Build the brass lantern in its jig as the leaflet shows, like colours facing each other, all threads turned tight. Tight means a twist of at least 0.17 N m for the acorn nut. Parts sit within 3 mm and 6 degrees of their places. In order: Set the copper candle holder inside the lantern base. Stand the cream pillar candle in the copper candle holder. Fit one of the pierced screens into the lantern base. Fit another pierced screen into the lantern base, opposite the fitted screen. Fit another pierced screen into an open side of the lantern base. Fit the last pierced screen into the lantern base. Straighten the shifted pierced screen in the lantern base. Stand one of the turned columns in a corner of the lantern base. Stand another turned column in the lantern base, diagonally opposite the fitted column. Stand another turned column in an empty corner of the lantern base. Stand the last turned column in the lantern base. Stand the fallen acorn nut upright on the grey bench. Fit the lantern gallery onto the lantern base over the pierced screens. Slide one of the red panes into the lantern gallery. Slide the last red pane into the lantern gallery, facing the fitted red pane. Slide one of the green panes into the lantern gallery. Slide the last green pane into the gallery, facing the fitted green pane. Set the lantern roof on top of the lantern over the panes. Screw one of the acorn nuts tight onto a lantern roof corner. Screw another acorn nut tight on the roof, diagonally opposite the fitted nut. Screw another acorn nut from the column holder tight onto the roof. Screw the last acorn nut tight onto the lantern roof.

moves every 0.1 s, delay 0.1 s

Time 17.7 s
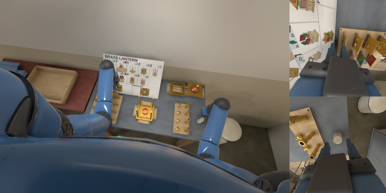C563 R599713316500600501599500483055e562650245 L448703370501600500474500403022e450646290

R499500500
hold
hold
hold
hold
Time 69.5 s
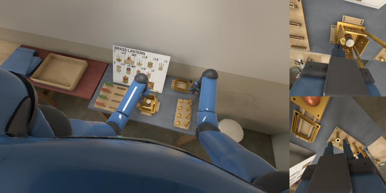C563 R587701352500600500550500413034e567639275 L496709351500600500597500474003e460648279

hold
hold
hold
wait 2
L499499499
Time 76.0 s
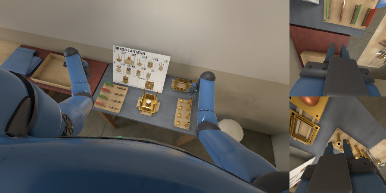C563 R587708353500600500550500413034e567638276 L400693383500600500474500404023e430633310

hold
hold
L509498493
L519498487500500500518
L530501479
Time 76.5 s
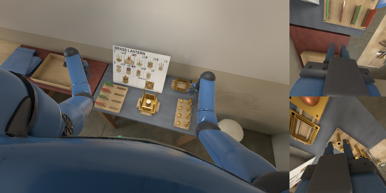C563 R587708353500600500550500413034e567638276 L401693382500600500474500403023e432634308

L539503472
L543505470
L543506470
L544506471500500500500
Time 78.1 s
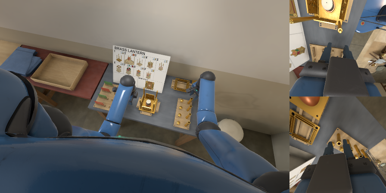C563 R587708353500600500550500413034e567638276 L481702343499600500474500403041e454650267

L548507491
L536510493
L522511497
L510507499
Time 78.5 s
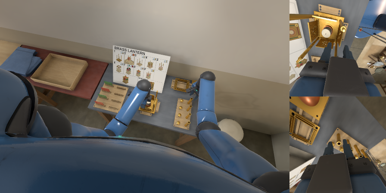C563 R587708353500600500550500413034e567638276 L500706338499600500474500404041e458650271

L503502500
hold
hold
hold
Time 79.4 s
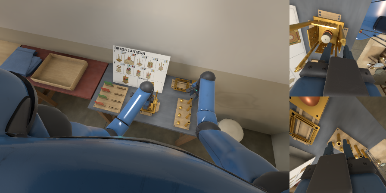C563 R587708353500600500550500413034e567638276 L503710338500600500474500404041e459650271

L500512500
L500507500
hold
hold
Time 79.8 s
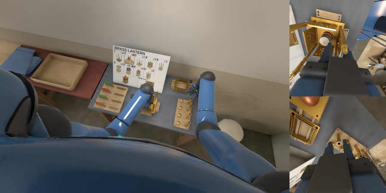C563 R587708353500600500550500413034e567638276 L503714338500600500474500404041e459650272

L500499499500499500460
hold
hold
hold
hold
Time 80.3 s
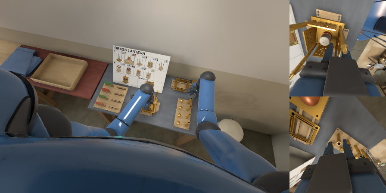C563 R587708353500600500550500413034e567638276 L503714338500600500475500403024e459650271

hold
L500500500500500500510
hold
hold
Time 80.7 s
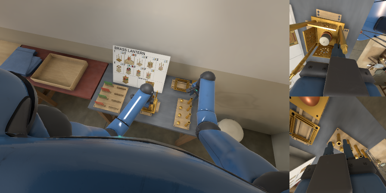C563 R587708353500600500550500413034e567638276 L503714338500600500475500403003e459650271

hold
hold
hold
hold
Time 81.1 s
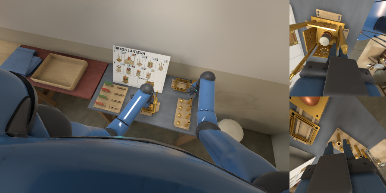C563 R587708353500600500550500413034e567638276 L503714338500600500475500403013e459650271

hold
hold
hold
hold
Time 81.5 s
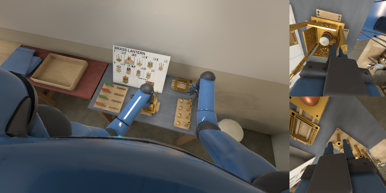C563 R587708353500600500550500413034e567638276 L503714338500600500475500403013e459650272

hold
hold
hold
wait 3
L500490500
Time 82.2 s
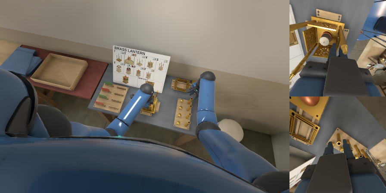C563 R587708353500600500550500413034e567638276 L503714338500600500475500403013e459650272

L500477500501500499500
L500463500502500498500
L499453501503500498500
L496449502504500498500
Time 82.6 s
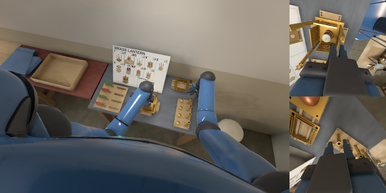C563 R587708353500600500550500413034e567638276 L503704338502600502475502403013e458650270

R500499500 L491450505504500498509
R500495499 L478459511502500498500
R500492499 L464471516501500499500
R500499499 L455487519
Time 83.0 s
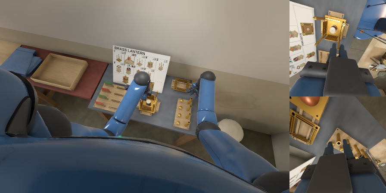C563 R587707353500600500550500413034e567639276 L498683341505600507475508404013e457650271

R500506499 L450500521499500501500
R500506499 L449505522
R500502500 L450506522499500502500
L450507521
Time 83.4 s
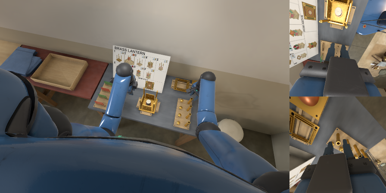C563 R587708352500600500550500413034e567639276 L477680350505600506475508404022e455650273

L449507521499500501500
L449506521499500501500
L450506522499500502500
L449507522
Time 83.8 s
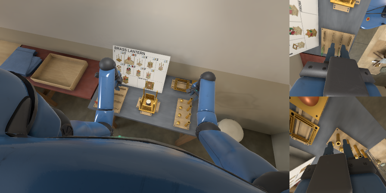C563 R587708352500600500550500413034e567639276 L452683360504600504475505403022e450648282

L449507522499500502500
L450506522
L449506522499500501500
L449506521499500501500
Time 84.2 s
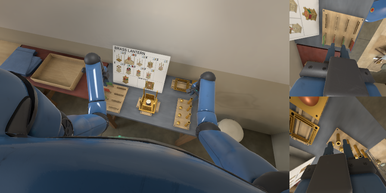C563 R587708352500600500550500413034e567639276 L433686369502600503475503403022e446645290

L450506521499500502500
L450506521
L452507520499500501500
L464510515
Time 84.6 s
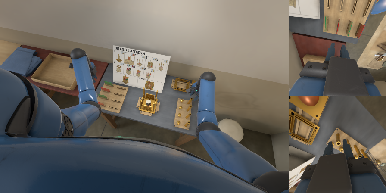C563 R587708352500600500550500413034e567639276 L411689378501600501475501403022e436639303

L478512509
L490508504
hold
L500499500500500501500
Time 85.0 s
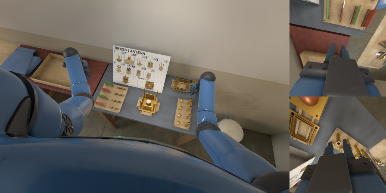C563 R587708352500600500550500413034e567639276 L400693383501600500475500403022e431634309

hold
hold
hold
hold
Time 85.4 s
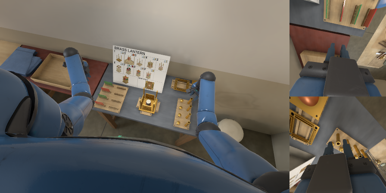C563 R587708352500600500550500413034e567639276 L399693383500600500475500403022e430633309

hold
R500505500
R500510499
R499511500
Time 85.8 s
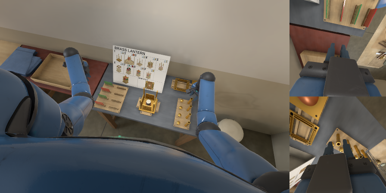C563 R587709352500600500550500413034e567639276 L399693383500600500475500403022e431634309

R500510500
R500506500
hold
hold
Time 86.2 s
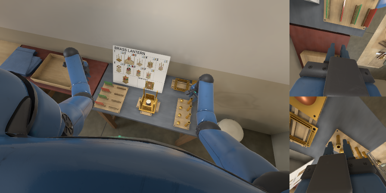C563 R587713352500600500550500413034e567638277 L400693383500600500475500403022e431634309

R500500499500501500466
hold
R500500500500500500500
hold
hold
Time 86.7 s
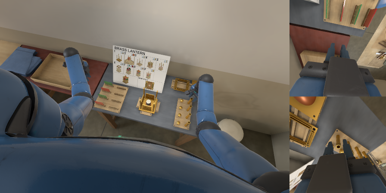C563 R587713352500600500549500413034e567638277 L399693383500600500475500403022e431634309

hold
hold
hold
R500490500
R500478500 L500500501
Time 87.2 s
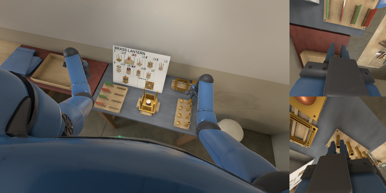C563 R587713352500600500550500413017e567638277 L399693383500600500475500403022e431633309

R498464500
R494454500501500500500 L500499500
R485451501502500499500
R476454502502500499500
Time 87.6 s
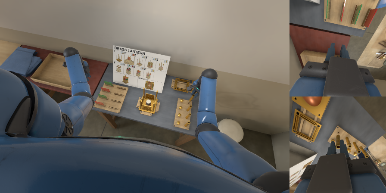C563 R586698352500600501550501413017e566640274 L399693383500600500475500403022e430633309

R468460503503500499500
R461466503504500498500
R457471503505500498500
R455475504505500499500
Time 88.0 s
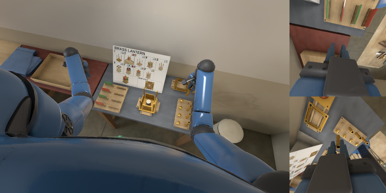C563 R572680354503600506550504413017e561641273 L399693383500600500475500403022e430633309

R454477504504499499500
R453478504504499498500
R452481504503500498500
R451485503501500498500
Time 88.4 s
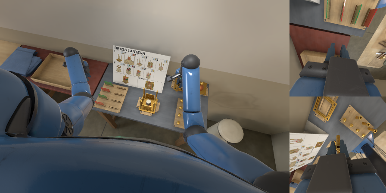C563 R552670356506599513550509414017e553641274 L400693383500600500475500403022e430633309

R450490503499500497500
R451496502497501497500
R460504501496501498500
R472510501497500499500
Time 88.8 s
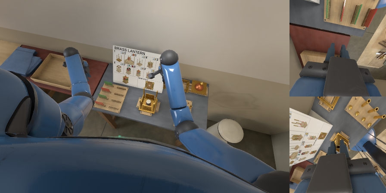C563 R530665357510599512550505414017e543637278 L400693383500600500475500403022e431633309

R484513500498500499500
R493513499498500499500
R498508499
hold
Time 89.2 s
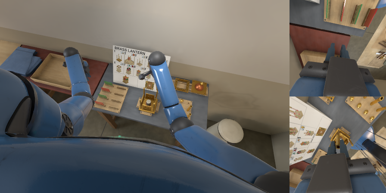C563 R521671357513599507550500413017e539635280 L400693383500600500475500403022e431633309

hold
hold
hold
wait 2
R500501500
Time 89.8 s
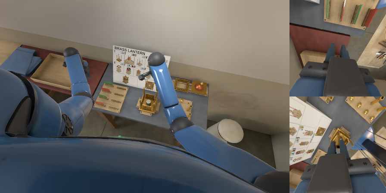C563 R521671357513599507550500413017e539635280 L400693383500600500475500403022e431633309

R500503500
R500504499500500501500
R500505499
R500505499
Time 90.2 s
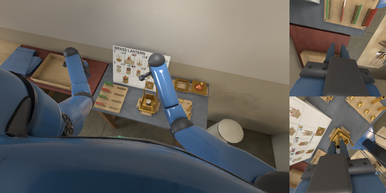C563 R521673357512599507550500413017e539636280 L400693383500600500475500403022e431633309

R500505499
R500504499
R501504500
R502504501500500501500
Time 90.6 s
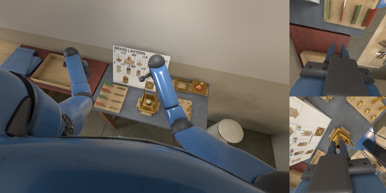C563 R521675357512599507550500413017e539636279 L400693383500600500475500403022e431633309

R502503501499500503500
R502501500498500503500
hold
hold
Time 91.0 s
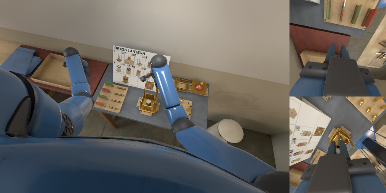C563 R522677357509599505550500413017e540636279 L399693383500600500475500403022e430633309

hold
R501503501499501503500
R503507502498501505500
R504511502497500505500
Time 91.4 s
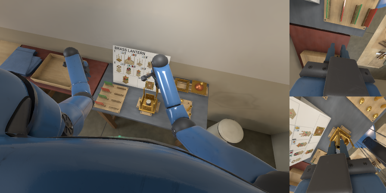C563 R522678357506600504549501413017e541636280 L400693383500600500475500403022e431633310

R504515502497499505500
R502523501498500504500
R501530500
R500536499
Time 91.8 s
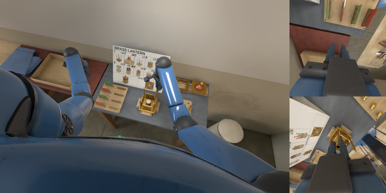C563 R523689358499600500549500413017e543636281 L399693383500600500475500403022e430633309

R500538500
R500539500
R500537500
R500528500
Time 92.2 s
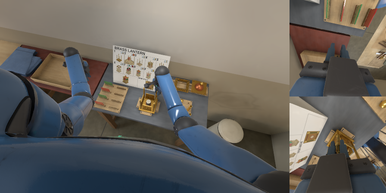C563 R524704358500600500549500413017e543636281 L400693383500600500475500403022e431633310

R500517500
R500509499
R500505499
hold
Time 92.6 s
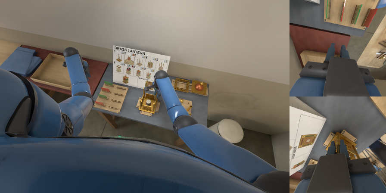C563 R524712358499600501549501413017e543635282 L400693383500600500475500403022e431633309

R500500500
hold
hold
R500500500500500500510
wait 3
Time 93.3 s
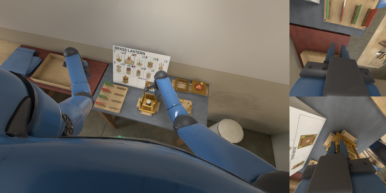C563 R524712358499600501549501413017e543634283 L400693383500600500475500403022e431633310

hold
hold
hold
hold
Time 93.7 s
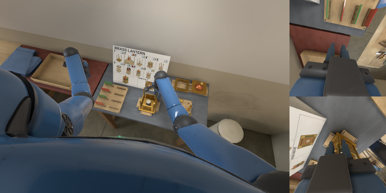C563 R524712358499600500549501413027e543634282 L400693383500600500475500403022e431633309

hold
hold
R500491500 L500500499500501501500
R503483501
R516482508
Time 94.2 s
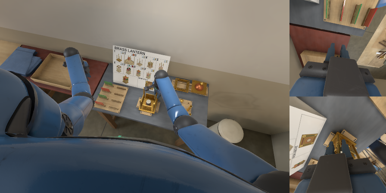C563 R524709358499600501549501413027e543635282 L400693383500600500474500404022e431633309

R531485515500500499507
R540491520501500498500
R545497521501500498500
R547499520501500498500
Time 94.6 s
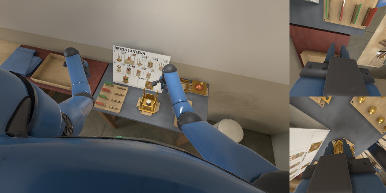C563 R538704365501600501549501413034e547633285 L400693383500600500474500404022e431634309

R548500515501500498500
R549500505501500497500
R548500493501500497500
R542501478501500497500
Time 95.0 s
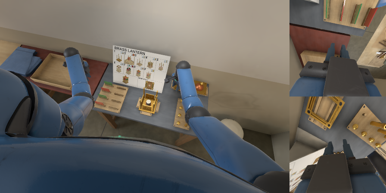C563 R560704370504600503549500413034e555630290 L400693383500600500474500404022e431634309

R534500466502500497500
R525500457
R519500453501500498500
R516501452
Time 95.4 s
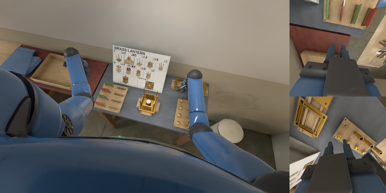C563 R574705354507600505549500413034e560640275 L399693383500600500474500404022e431634309

R514502454500500498500
R510506466500500498500
R506510480
R503507492
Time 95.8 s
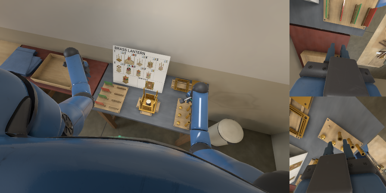C563 R579706337510599506549500413034e560647256 L400693383500600500474500404022e431634310

R501503498
R500500500
hold
hold
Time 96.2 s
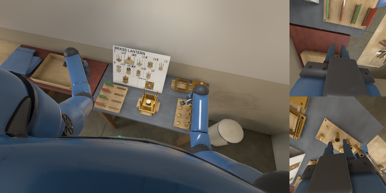C563 R580708335510599505549500413034e559648254 L400693383499600500474500404022e431634309

hold
hold
L500499499
hold
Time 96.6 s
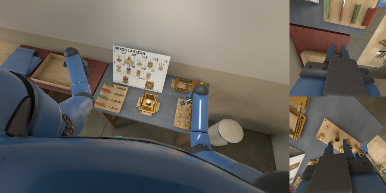C563 R580708336510599505549500413034e559648254 L400693383499600500474500404022e431634309

hold
hold
hold
hold
hold
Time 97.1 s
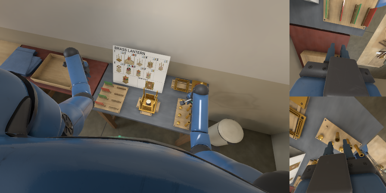C563 R580708336510599505549500413034e559648254 L399693383499600500474500404022e431634309

hold
hold
hold
R500505500
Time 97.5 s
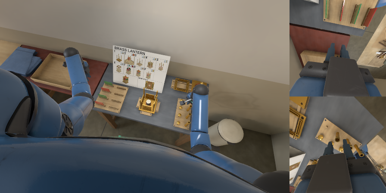C563 R580708336510599505549500413034e559648254 L399693383499600500474500404022e431634309

R500511500501499500500
R500512500
R501511500
R501506500
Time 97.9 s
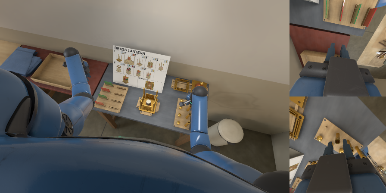C563 R580713336510599506550500413034e559648254 L399693383499600500474500404022e431634309

hold
hold
R500500499500500499466
hold
R499500500500500500500
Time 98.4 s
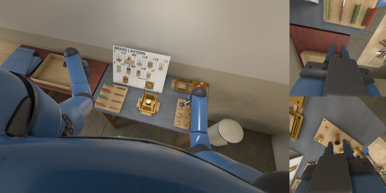C563 R580713336511599506550500413034e559648253 L399693383499600500474500404022e431634309

hold
hold
hold
hold
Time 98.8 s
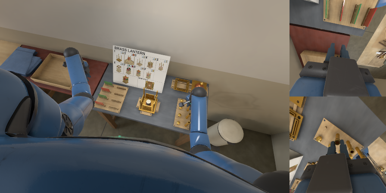C563 R580713336511599506550500413017e559648254 L399693383499600500474500404022e431634309

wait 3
R500489500
R500476500
R496462501
R489453502
